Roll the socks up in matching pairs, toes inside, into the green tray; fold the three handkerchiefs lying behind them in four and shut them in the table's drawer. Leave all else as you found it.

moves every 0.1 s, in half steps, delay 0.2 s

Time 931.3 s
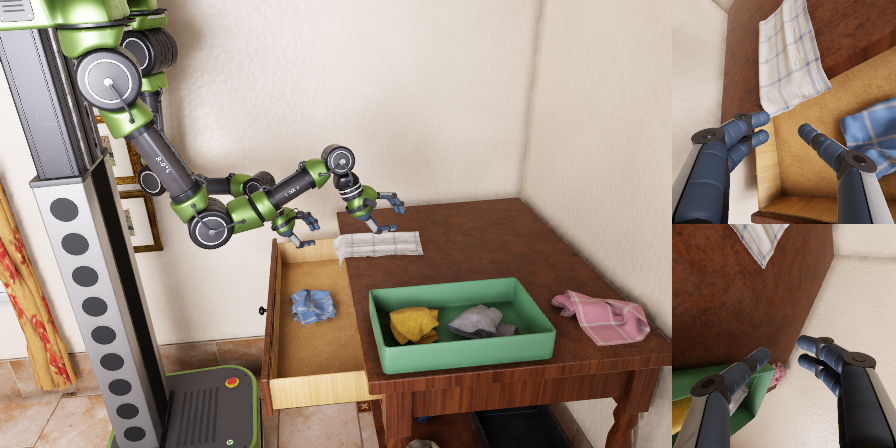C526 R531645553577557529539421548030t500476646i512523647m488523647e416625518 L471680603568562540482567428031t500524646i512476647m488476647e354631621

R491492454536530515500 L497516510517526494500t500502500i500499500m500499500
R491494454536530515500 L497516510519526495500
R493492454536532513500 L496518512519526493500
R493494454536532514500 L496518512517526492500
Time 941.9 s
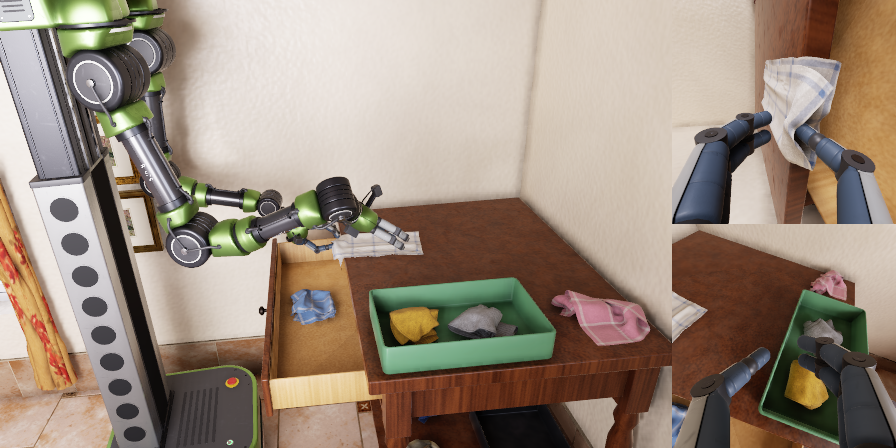C526 R527642516574564521543479412030t500476646i512523647m488523647e412628503 L487690612595531498469595500026t500522646i512479647m488479647e356631617

hold
hold
hold
hold
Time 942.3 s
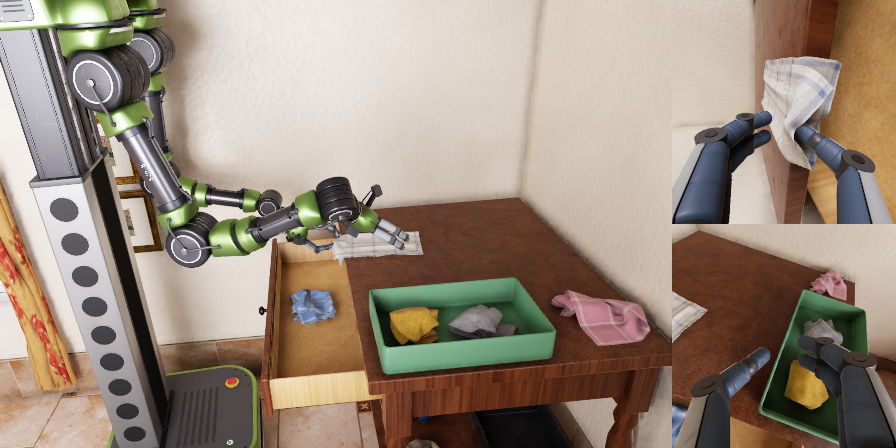C526 R527642516574564521543479412030t500476646i512523647m488523647e412628503 L487690612595531498469595500026t500522646i512479647m488479647e356631617

hold
L496500499t500505500i500495500m500495500
L492500501
L490502502
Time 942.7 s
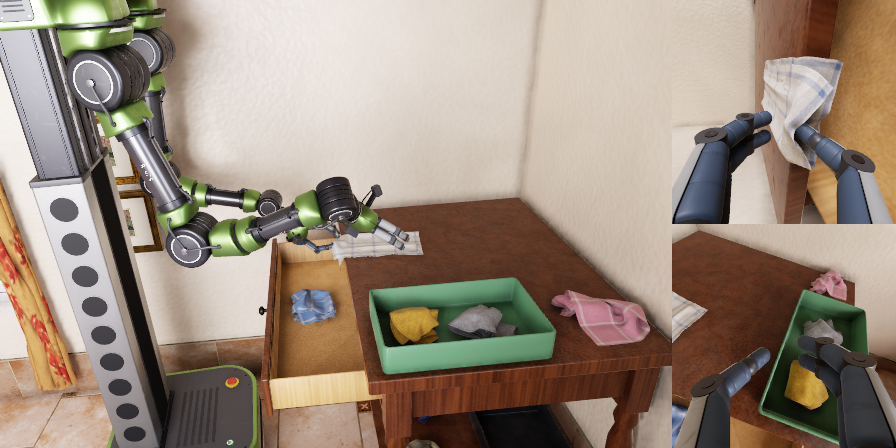C526 R527642516574564521543479412030t500476646i512523647m488523647e412628503 L487690612595531498469595500026t500522646i512479647m488479647e356631617

L487502504
L487504506
L485504508
L487506508502500500500
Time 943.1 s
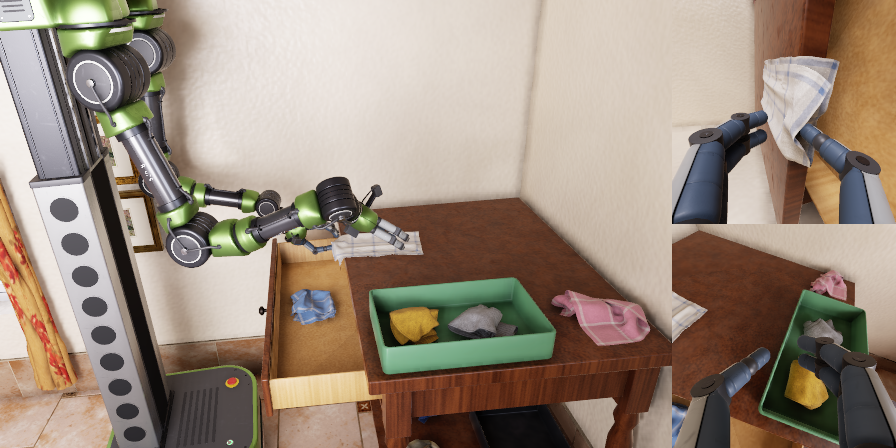C526 R527642516574564521543479412030t500476646i512523647m488523647e412628503 L486690612595531498469595500036t500527646i512474647m488474647e356631617

L488506510
L488506510t500501500i500499500m500499500
L490508513t500505500i500495500m500495500
L492508513
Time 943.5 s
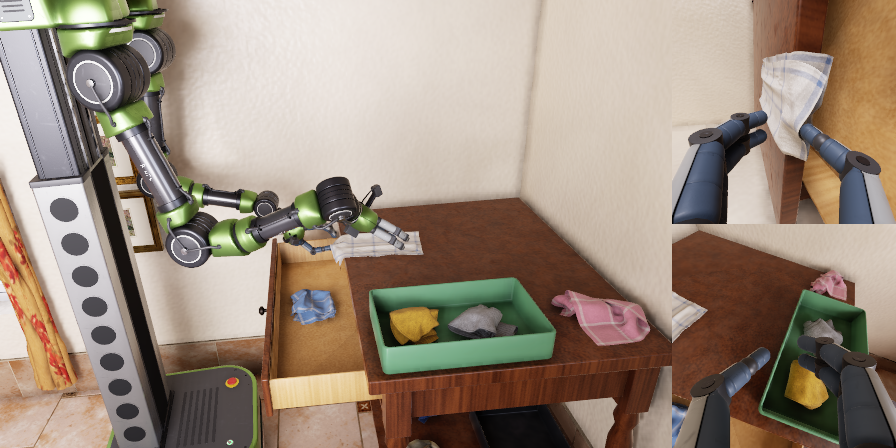C526 R527642516574564521543479412030t500476646i512523647m488523647e412628503 L484691613595531498469595501036t500527646i512474647m488474647e354631617

L496508514
L496508514
L498508512
L498508512
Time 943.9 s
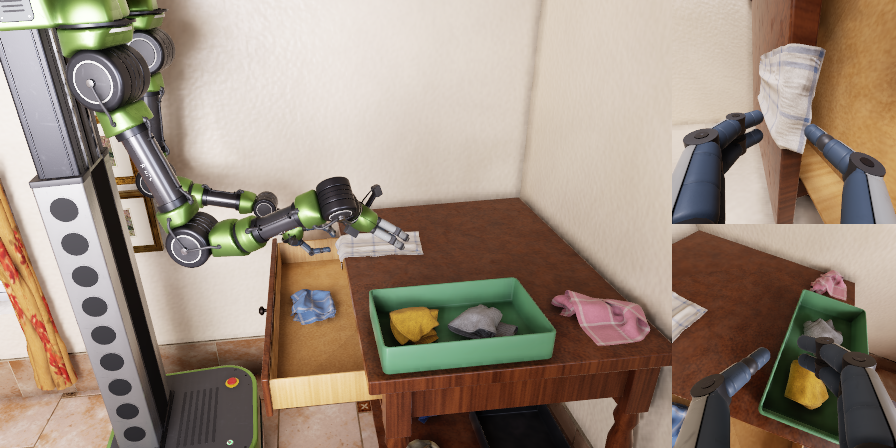C526 R527642516574564521543479412030t500476646i512523647m488523647e412628503 L483692615595531499469595501045t500532646i512469647m488469647e353631617

L498508512
L500508514
L500508514
L500508514
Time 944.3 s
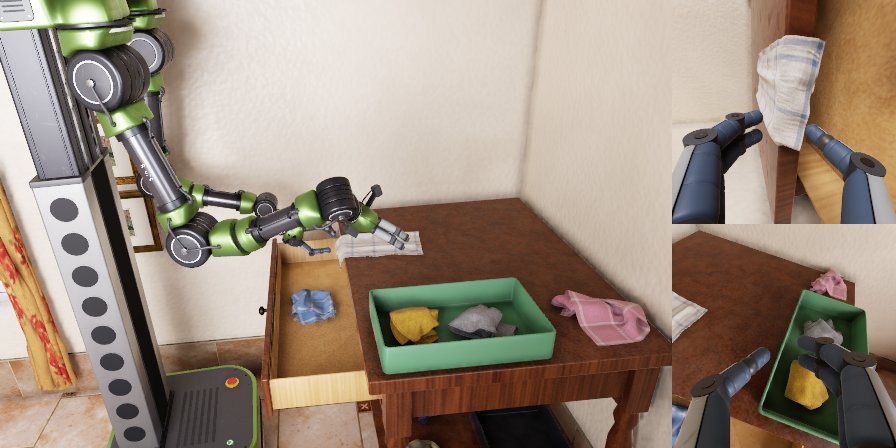C526 R527642516574564521543479412030t500476646i512523647m488523647e412628503 L483694617595531499469595501046t500532646i512469647m488469647e354631616

L500508512
L500508512
L500508512
L502508514
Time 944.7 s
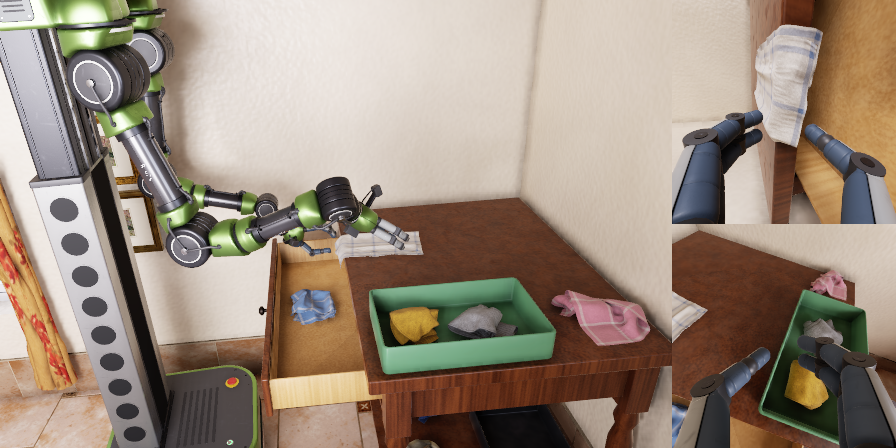C526 R527642516574564521543479412030t500476646i512523647m488523647e412628503 L483695619595531498469595501046t500532646i512469647m488469647e355631616

L502506514
L504506513
L506506513
L508504511
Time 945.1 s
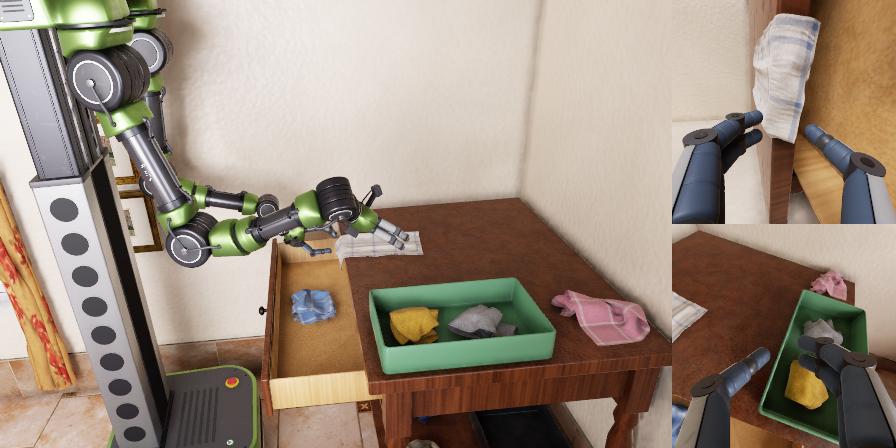C526 R527642516574564521543479412030t500476646i512523647m488523647e412628503 L484697621595531498469595501046t500532646i512469647m488469647e356631615

L509502509
L511500508
L511500508
L513500508
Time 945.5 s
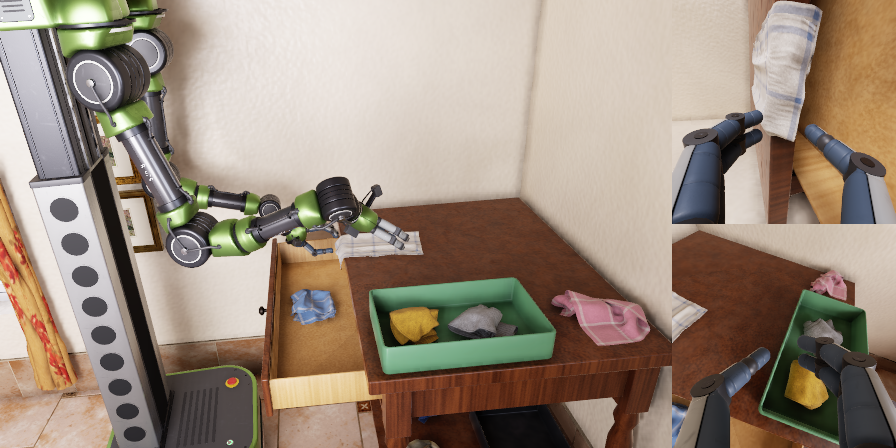C526 R527642516574564521543479412030t500476646i512523647m488523647e412628503 L485697623595531498469595501046t500532646i512469647m488469647e357631615

L513500508
L513500506
L513500506
L514500504
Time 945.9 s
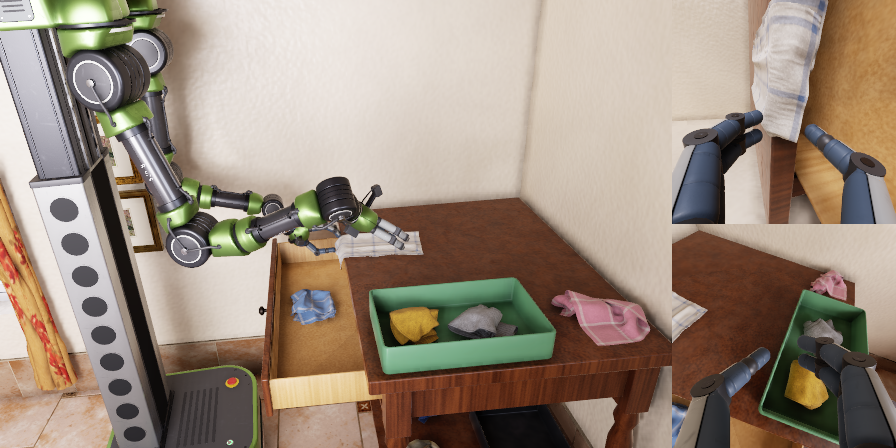C526 R527642516574564521543479412030t500476646i512523647m488523647e412628503 L487698624595531499469595501046t500532646i512469647m488469647e360632615

L514500504
L514500504
L512496504t500499500i500502500m500501500
L508492501
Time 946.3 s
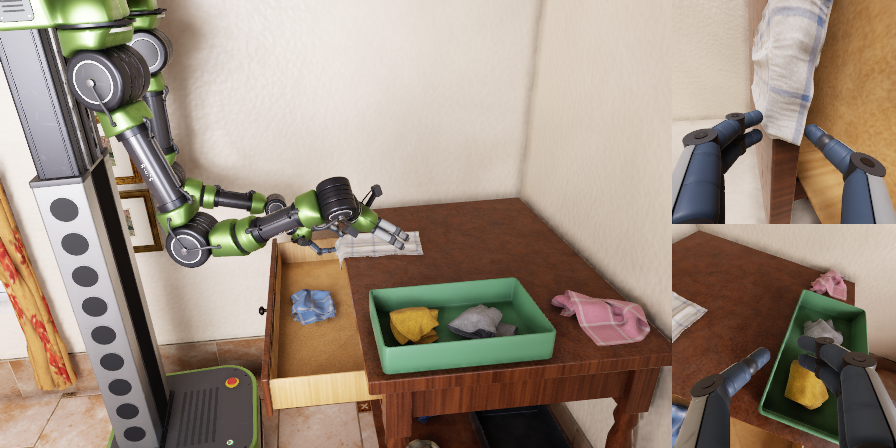C526 R527642516574564521543479412030t500476646i512523647m488523647e412628503 L490698625595531499469595501046t500532646i512469647m488469647e362632616

L502486500t500498499i500502499m500502499
L500484500t500491498i500507498m500507498
L496482499t500498500i500502500m500502500
L496484499t500490498i500509499m500508499
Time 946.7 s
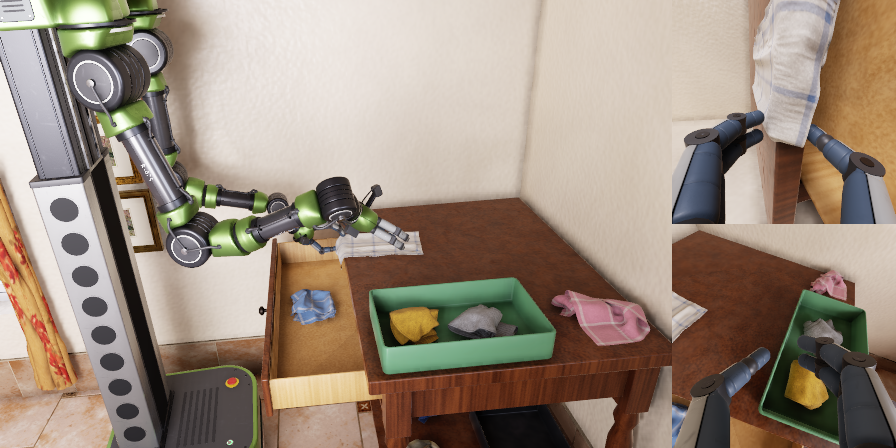C526 R527642516574564521543479412030t500476646i512523647m488523647e412628503 L491697625595531499469595501042t500530645i512471647m488470646e363632616

L494484499t500501501i500499501m500499501
L494484497t500492498i500506499m500506499
L494484497t500501502i500500501m500501501
L495484495t500495499i500505499m500505499
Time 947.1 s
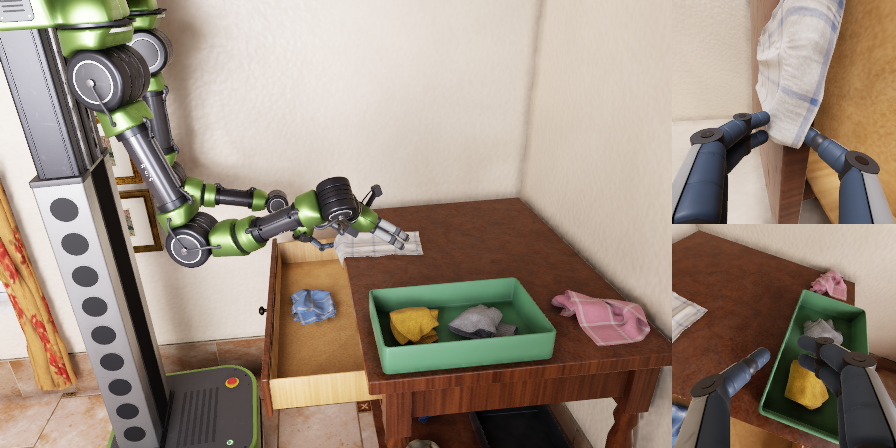C526 R527642516574564521543479412030t500476646i512523647m488523647e412628503 L491694625595531499469595501031t500524644i512476646m488475646e362632616

Lt500502501i500499500m500499500
Li500499500m500500501
Lt500503501m500499501
hold
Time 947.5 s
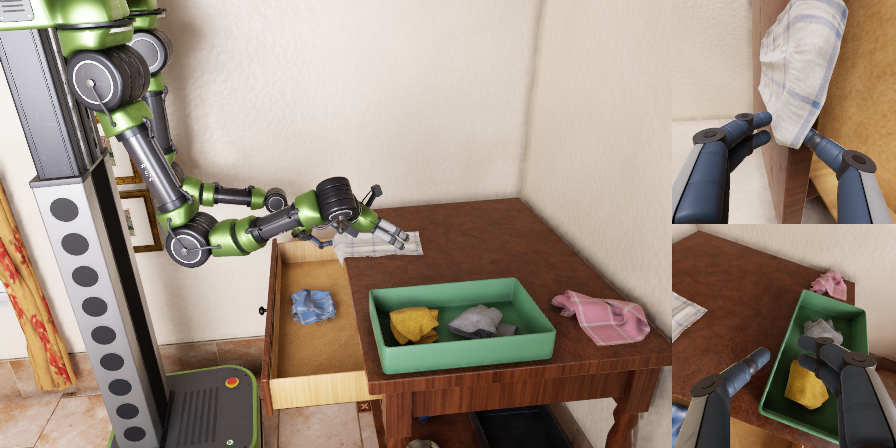C526 R527642516574564521543479412030t500476646i512523647m488523647e412628503 L490692624595531499469595501026t500522645i512478646m488478646e361632616

hold
L498498500m500501500
L499498496t500495499i500503500m500505499
L499498492t500498500i500502500m500502500
L500498488t500494498i500505499m500505499
L500498486t500501500i500500501m500499500
L498498484
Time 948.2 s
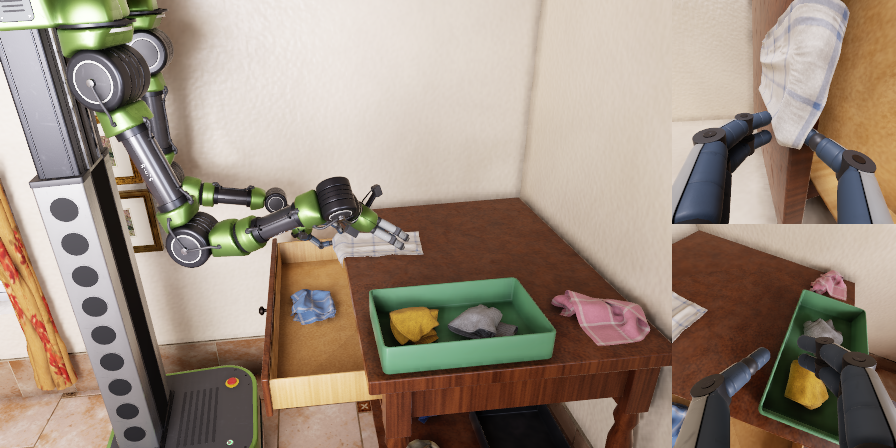C526 R527642516574564521543479412030t500476646i512523647m488523647e412628503 L490692624595531499469595501025t500521645i512479646m488480646e361632616

L498498484
L498500484t500501501
L500500484
L500500484i500500499
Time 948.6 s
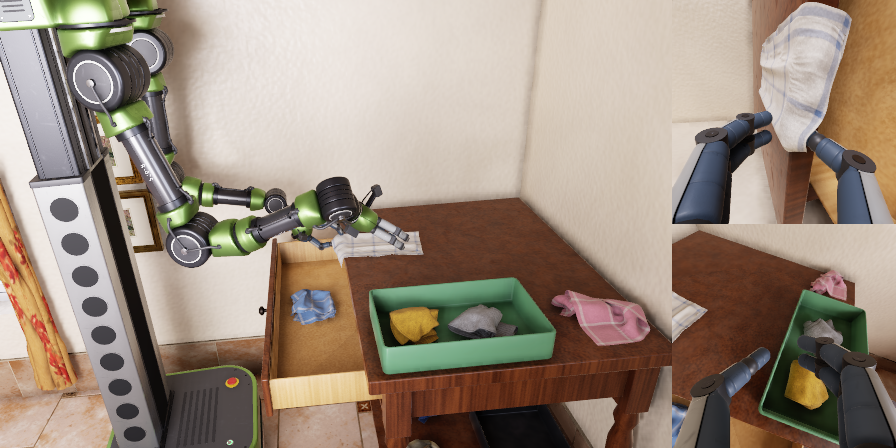C526 R527642516574564521543479412030t500476646i512523647m488523647e412628503 L490692621595531499469595501025t500522645i512479647m488479646e360632616

L500498484
L500498484
L500498486
L498498484
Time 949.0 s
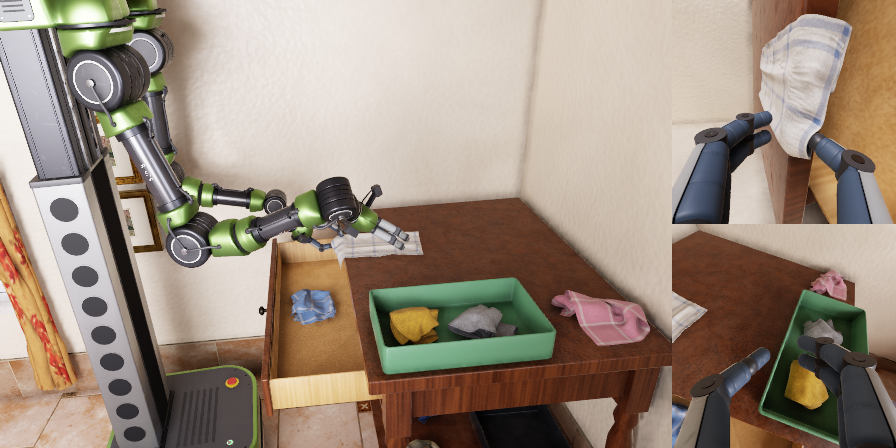C526 R527642516574564521543479412030t500476646i512523647m488523647e412628503 L490692619595531499469595501026t500522646i512479646m488479646e361632616

L498498484
L498498484
L500498486
L500498484
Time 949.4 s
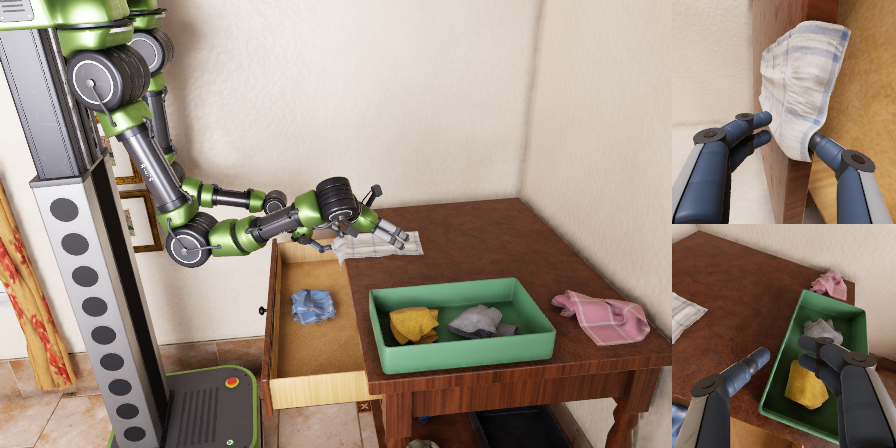C526 R527642516574564521543479412030t500476646i512523647m488523647e412628503 L491692616595531499469595501026t500522646i512479646m488479646e361632616

L500498484
L500500484
L500500486
hold
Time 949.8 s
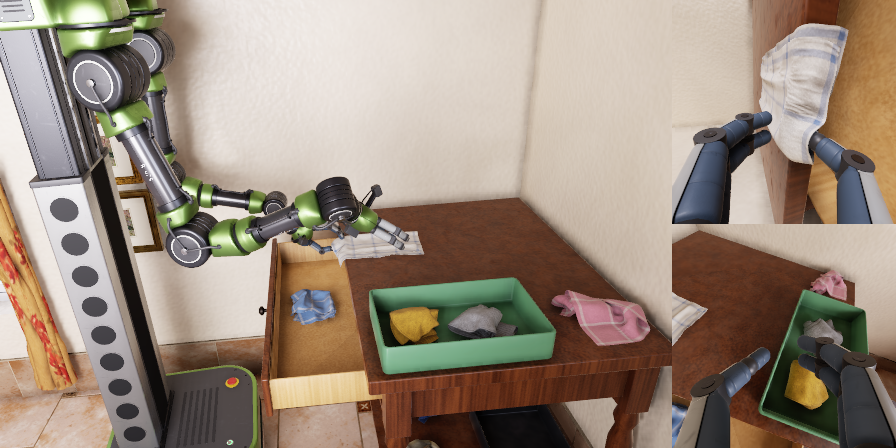C526 R527642516574564521543479412030t500476646i512523647m488523647e412628503 L491692614595531499469595501026t500522646i512479646m488479646e361632617

L499498496498500500500
hold
L498498500
hold
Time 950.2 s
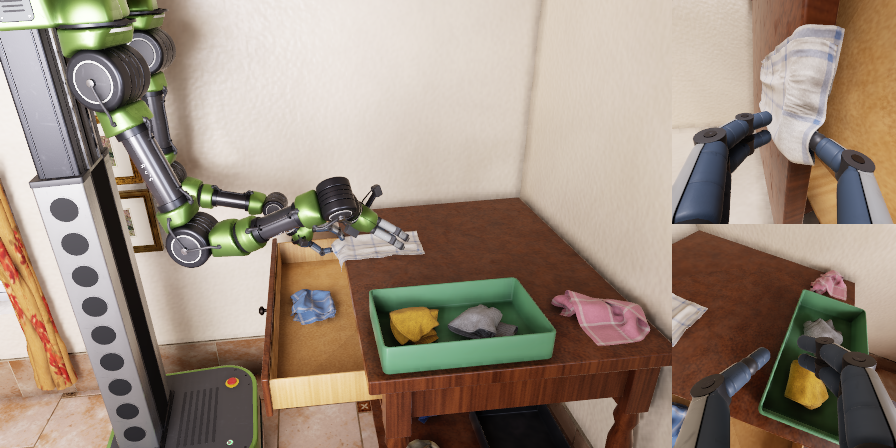C526 R527642516574564521543479412030t500476646i512523647m488523647e412628503 L491692612595531499469595501026t500522646i512479646m488479646e361632617

hold
L498500498t500501500i500499500m500499500
L499502494
L499504490
L500506488
L500506486
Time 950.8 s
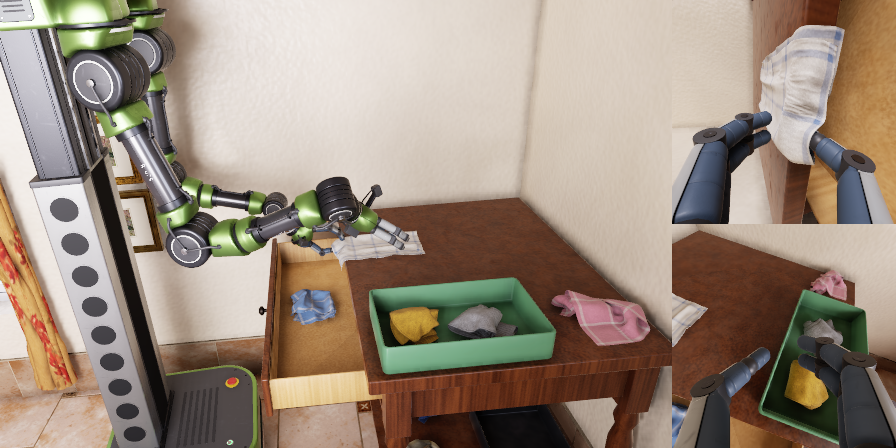C526 R527642516574564521543479412030t500476646i512523647m488523647e412628503 L491692612595531498469595500027t500523646i512478646m488479646e361632617

L500506486i500501500
L500502484502500500500
L500502486
L500500484
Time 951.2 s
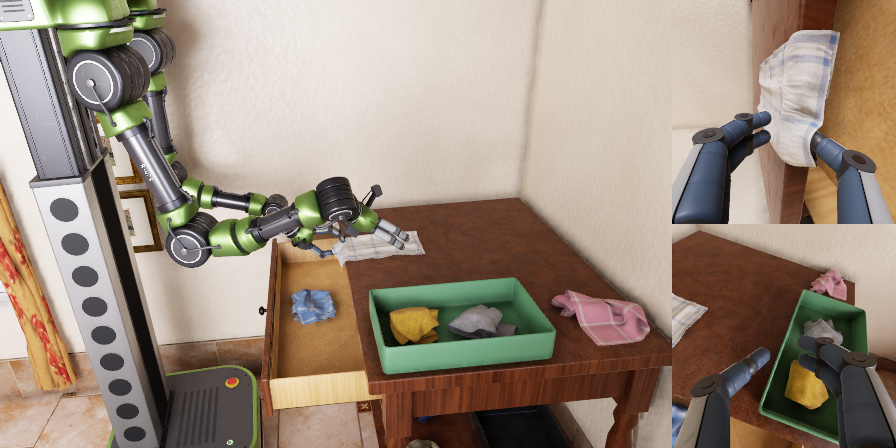C526 R527642516574564521543479412030t500476646i512523647m488523647e412628503 L491693610595531498469595500028t500523646i512478646m488478646e362632617

L498500484
L498498484
L498498486
L500498486
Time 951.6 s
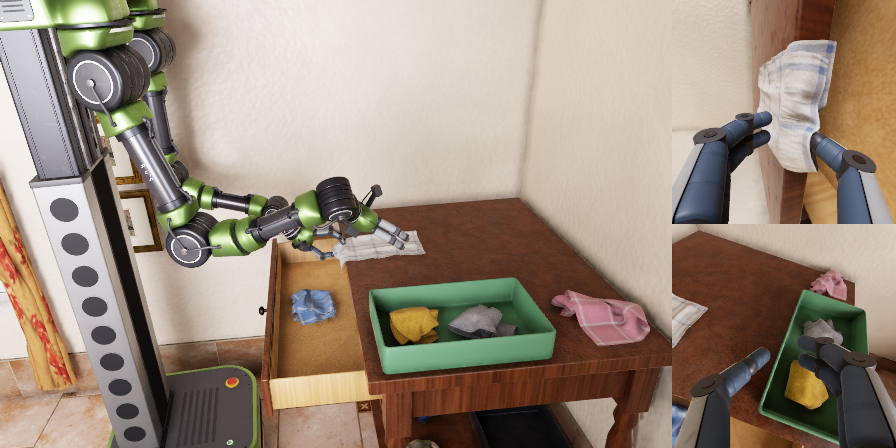C526 R527642516574564521543479412030t500476646i512523647m488523647e412628503 L492694607595531499469595501027t500523646i512479646m488478646e363632617

L500498484
L498498484
L498496484
L498496486
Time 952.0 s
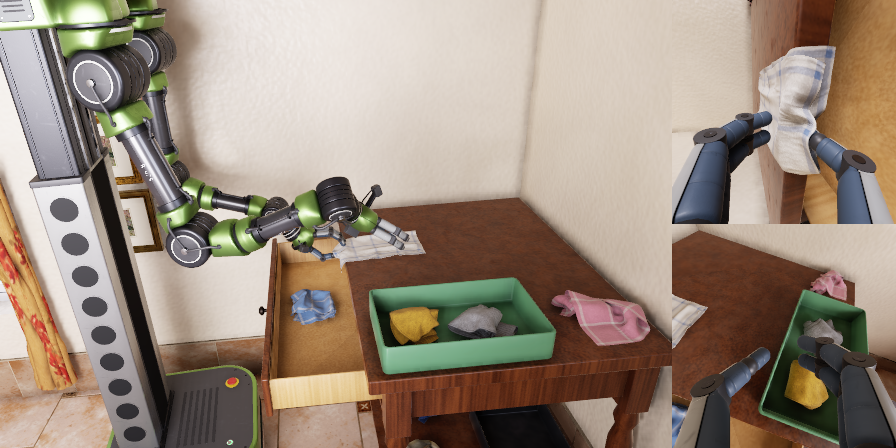C526 R527642516574564521543479412030t500476646i512523647m488523647e412628503 L492694605595531499469595501027t500523646i512479646m488478646e363632617

L498496488
hold
hold
hold
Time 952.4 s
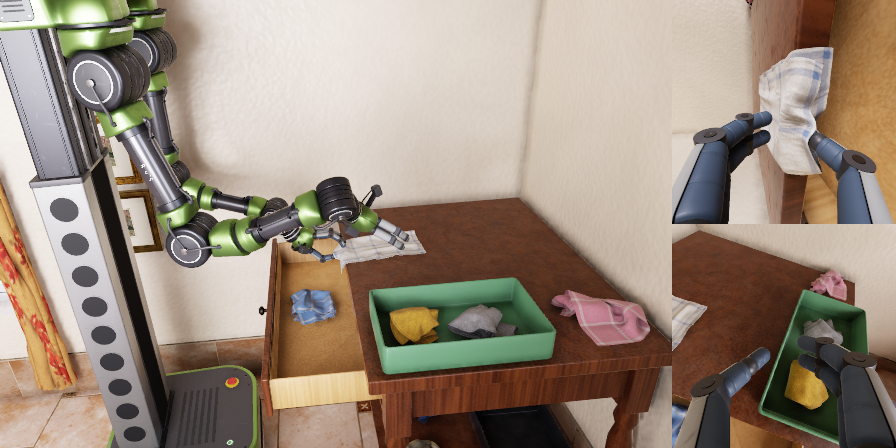C526 R527642516574564521543479412030t500476646i512523647m488523647e412628503 L492693603595531499469595501027t500523646i512479646m488478646e363632617

L498496500498496500500t500498500i500501500m500501500
L498496500498492500500t500496499i500502500m500502500
L496496499498488500500t500486495i500510497m500510497
L496496499500488498500t500495500i500504500m500504500
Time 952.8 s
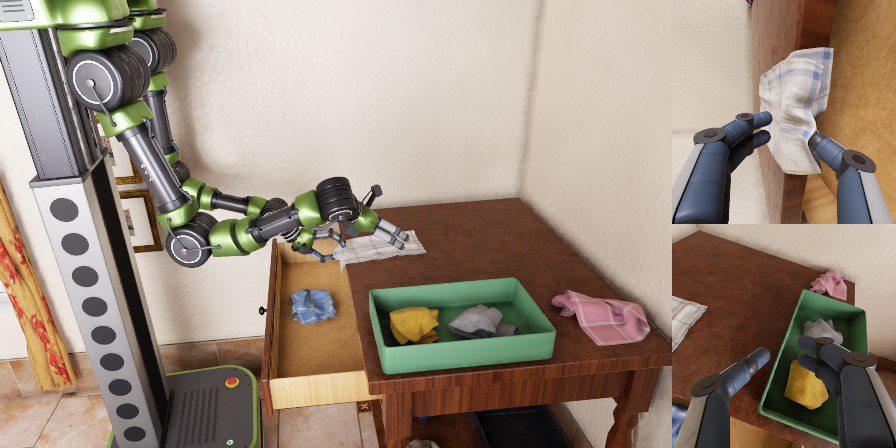C526 R527642516574564521543479412030t500476646i512523647m488523647e412628503 L492693602595531500469595500026t500522646i512479646m488479646e363632617

L494496499500488498500t500498501i500503501m500503501
L494496499500488500500t500500503i500501502m500501502
L494498499500486500500t500497501i500503501m500503501
L496500499500488500500t500495500i500505500m500505500
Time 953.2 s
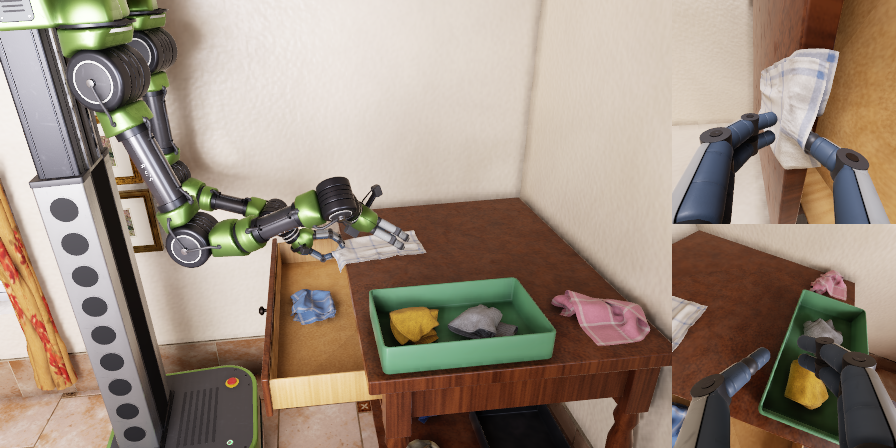C526 R527642516574564521543479412030t500476646i512523647m488523647e412628503 L491693602595531505469595498015t500516645i512484646m488483646e363632617

L496502499500490500500t500494500i500505500m500506500
L496504499t500495500i500505500m500506500
Lt500495500i500505500m500506500
Lt500495500i500506500m500506500
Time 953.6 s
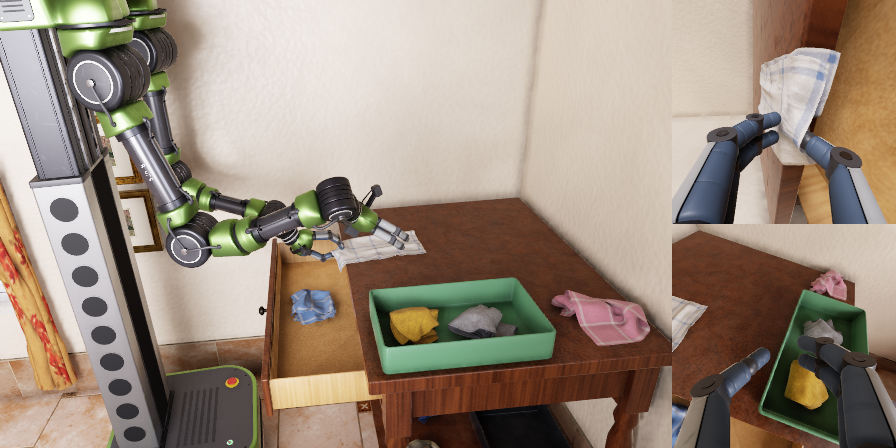C526 R527642516574564521543479412030t500476646i512523647m488523647e412628503 L491693602594531511469595496004t500510646i512489647m488489647e364632617

Lt500495500i500506500m500506500
Lt500495500i500506500m500506500
Lt500495499i500507499m500507499
Lt500485492i500512494m500513494
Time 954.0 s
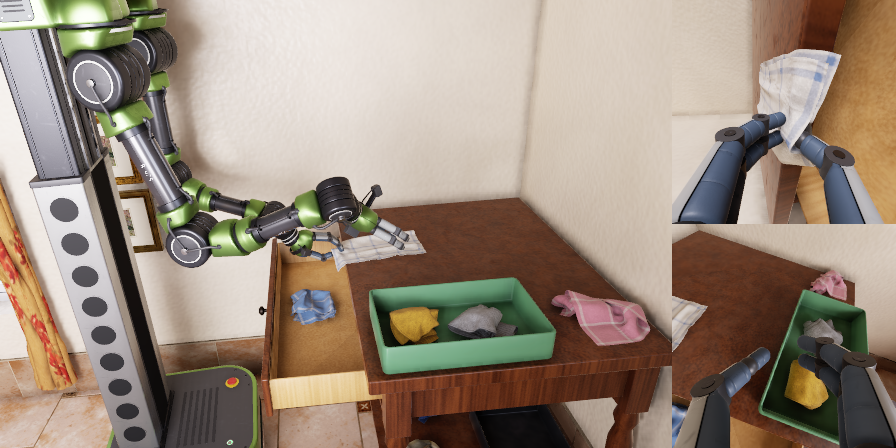C526 R527642516574564521543479412030t500476646i512523647m488523647e412628503 L490693602594531512469595496000t500506646i512494648m488494648e364632617

Lt500473484i500522488m500522488
Lt500466476i500528483m500528483
Li500527484
L498498500t500469478
Lm500526484
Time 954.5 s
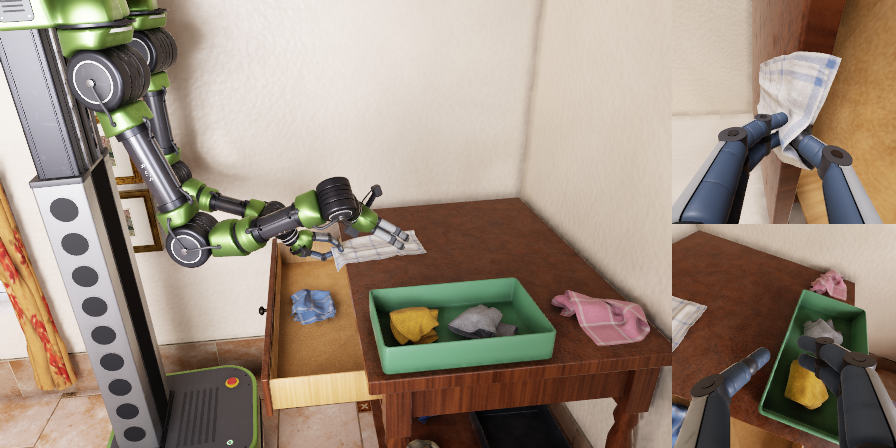C526 R527642516574564521543479412030t500476646i512523647m488523647e412628503 L490693602594531512469595496000t500503645i512496647m488496647e364632617

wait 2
L498492500
L498486500
L496478499
L496474501
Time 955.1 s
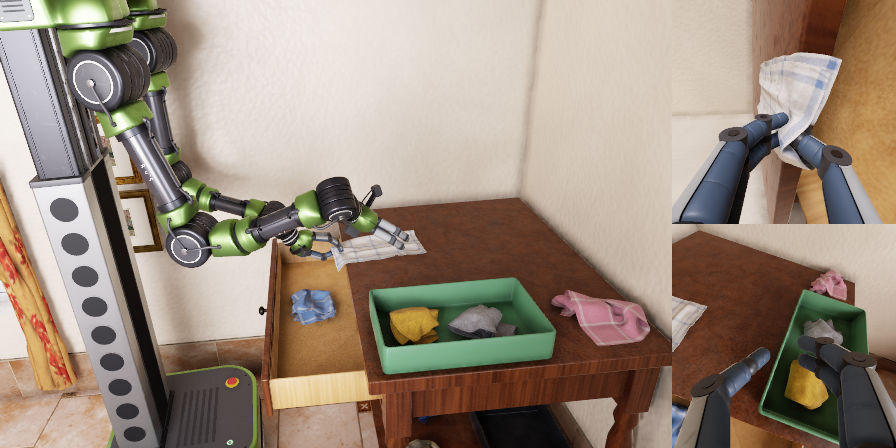C526 R527642516574564521543479412030t500476646i512523647m488523647e412628503 L490693602594531512469595496000t500503645i512496647m488497647e364632617

L496470501
L496470501
L496470501
L498474500
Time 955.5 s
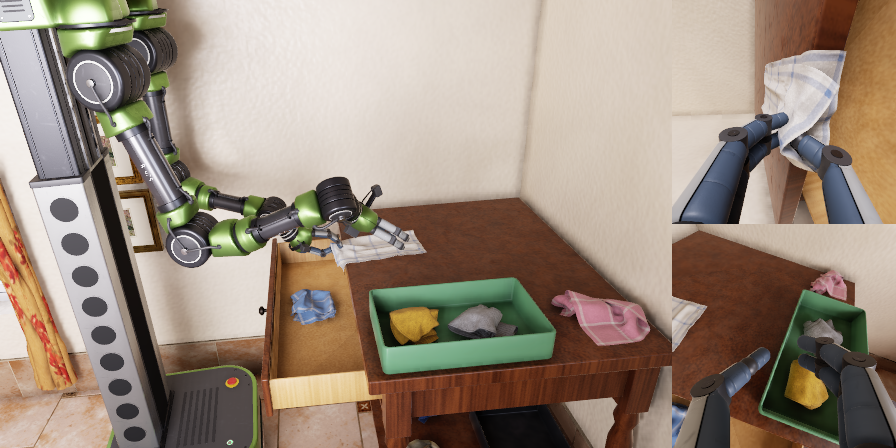C526 R527642516574564521543479412030t500476646i512523647m488523647e412628503 L490689602594531512469595496000t500503645i512496647m488497647e363632618

L498482500
hold
hold
hold
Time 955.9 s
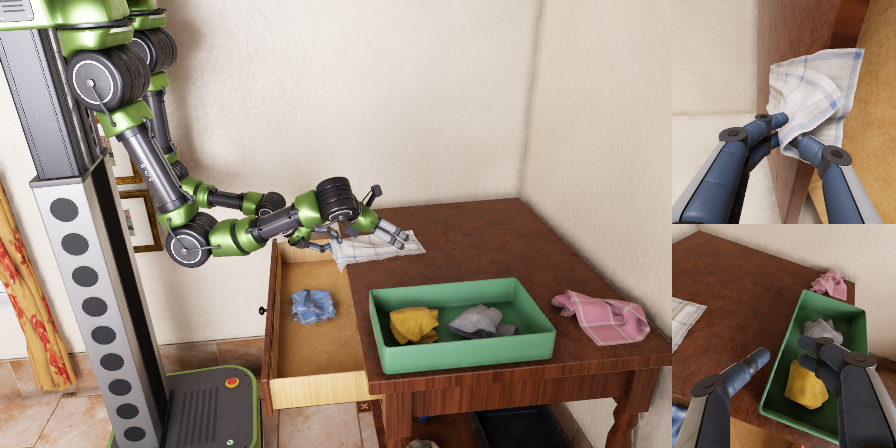C526 R527642516574564521543479412030t500476646i512523647m488523647e412628503 L490686602594531512469595496000t500503645i512496647m488497647e361632618

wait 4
L498504500
L498512500
L498520500
L496524501
L494526501
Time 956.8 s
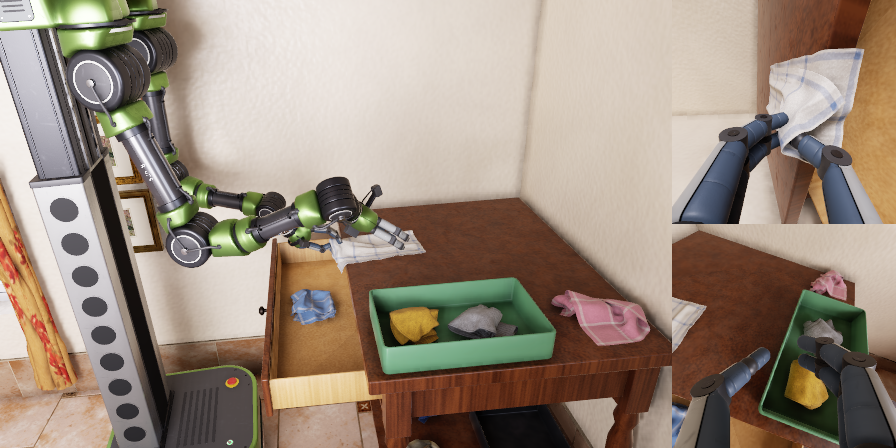C526 R527642516574564521543479412030t500476646i512523647m488523647e412628503 L490686602594531512469595496000t500503645i512496647m488497647e362632618

L492526501
L490522499
L486518498
L478512497
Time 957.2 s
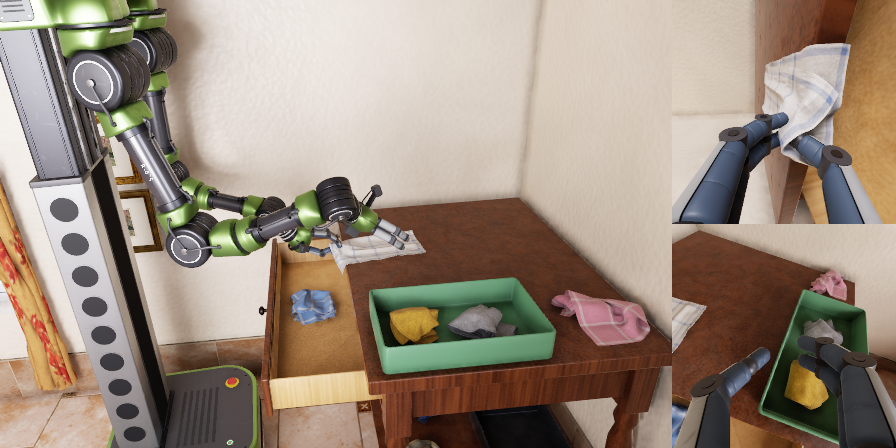C526 R527642516574564521543479412030t500476646i512523647m488523647e412628503 L489690602594531512469595496000t500503645i512496647m488497647e362632618

L472510496
L466508495
L466508495
L466508495
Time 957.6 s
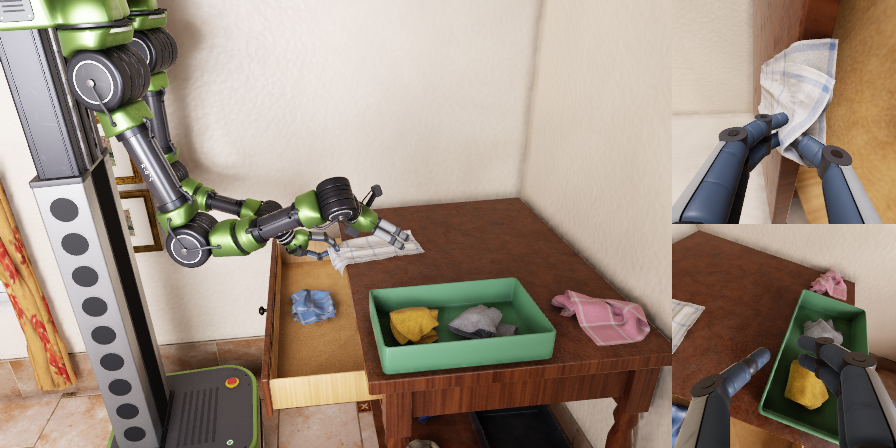C526 R527642516574564521543479412030t500476646i512523647m488523647e412628503 L487693601594531512469595496000t500503645i512496647m488497647e361632618

L472510496
L478508497
L482508497
hold
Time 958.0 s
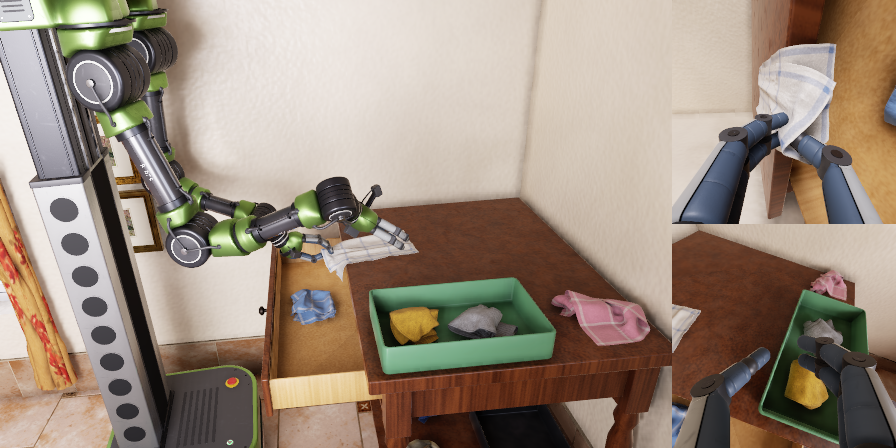C526 R527642516574564521543479412030t500476646i512523647m488523647e412628503 L482694601594531512469595496000t500503645i512496647m488497647e357631620

hold
hold
L498500502
hold
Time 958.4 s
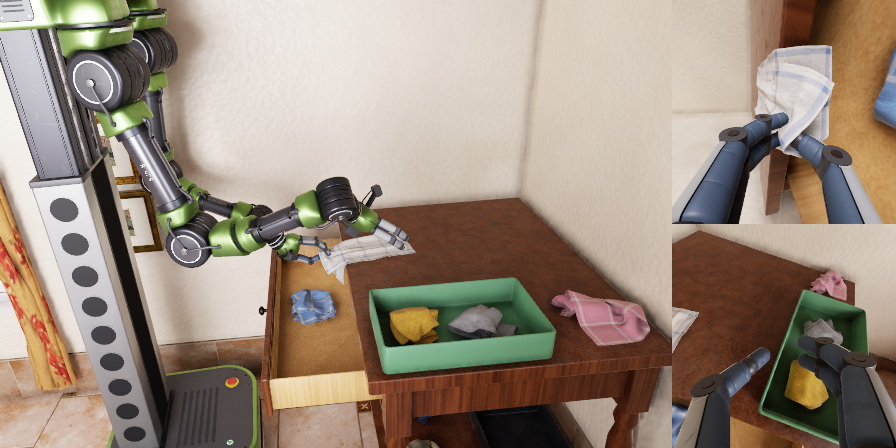C526 R527642516574564521543479412030t500476646i512523647m488523647e412628503 L480695600594531512469595496000t500503645i512496647m488497647e356631620

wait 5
Lt500473481i500523486m500523486
Lt500487491i500511493m500511493
Lt500504498i500497498m500497498
Lt500510501i500492500m500491500
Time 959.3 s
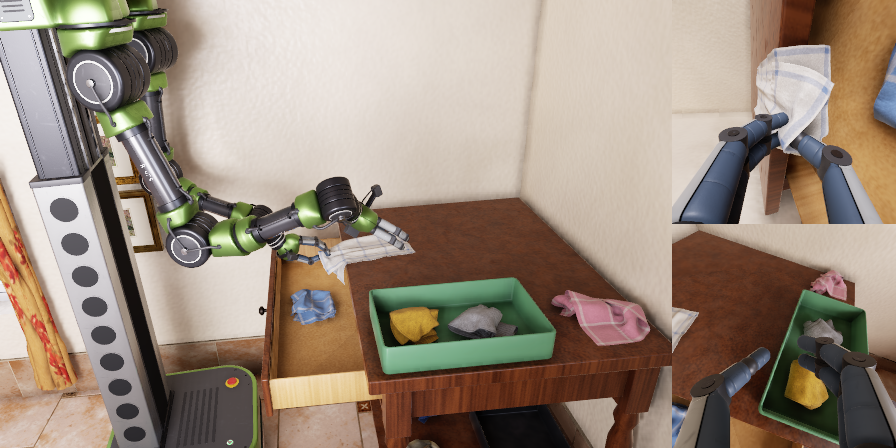C526 R527642516574564521543479412030t500476646i512523647m488523647e412628503 L480695600594531512469595496000t500503645i512496647m488497647e356631620

L498500502t500511502i500491501m500490501
Lt500510502i500492501m500491501
Lt500503500i500497500m500497500
hold
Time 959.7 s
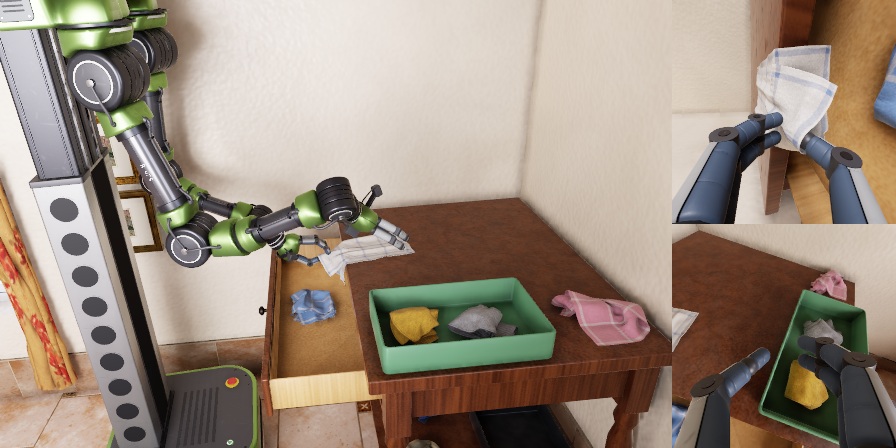C526 R527642516574564521543479412030t500476646i512523647m488523647e412628503 L480695600594531512469595496006t500512645i512489646m488489647e356631620

Lt500502500i500497500m500497500
L498502500m500497500
L498504500t500507500i500493500m500494500
L500504500m500495500
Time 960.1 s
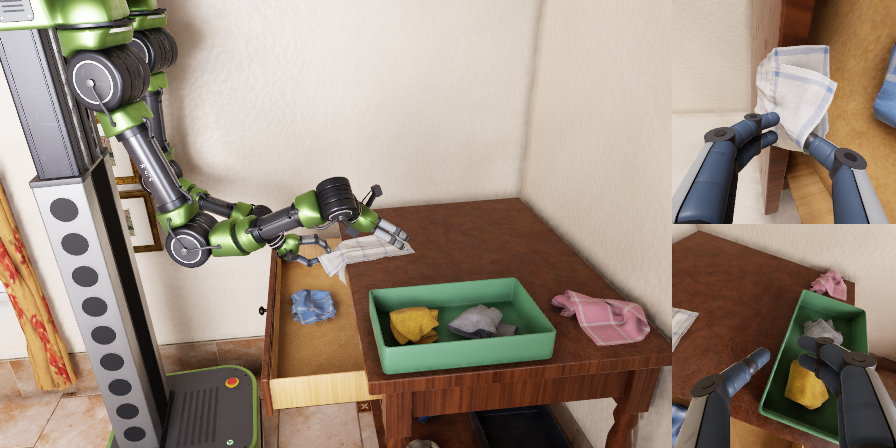C526 R527642516574564521543479412030t500476646i512523647m488523647e412628503 L480695601594531512469595496012t500515645i512486646m488486647e356631620

L498506500t500507500i500493500m500493500
L498510500t500507500i500492500m500492500
L494518499t500506500i500494500
L492524499
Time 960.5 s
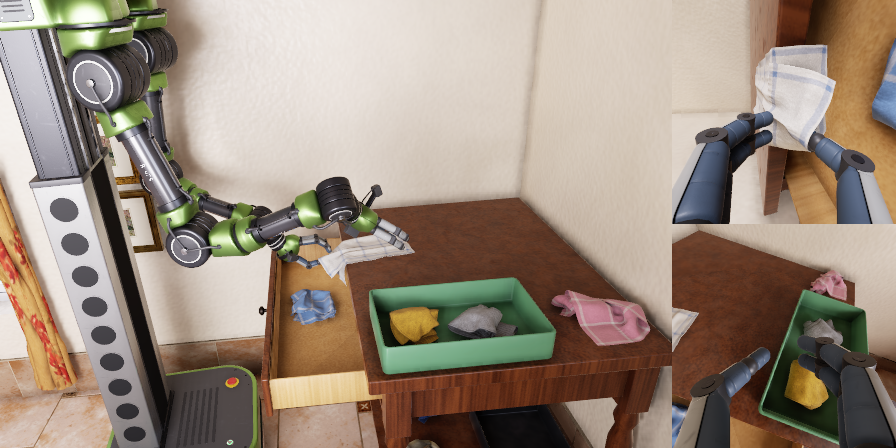C526 R527642516574564521543479412030t500476646i512523647m488523647e412628503 L480696600594531512469595496026t500522645i512479646m488479647e356631620

L490526499500500498500t500504500i500496500m500495500
L488526498501500496500
L486524500501500494500i500497500
L486522500501500492500m500499500
